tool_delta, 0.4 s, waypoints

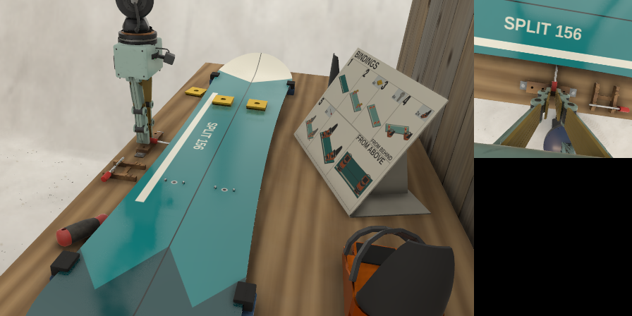R -212 480 1048, 3 100 -1, -16 0 -99, 12. Base. Camera 483, 3 46 89, 100 -7 0

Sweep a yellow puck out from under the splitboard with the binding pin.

R475499497500493500488 B500499500
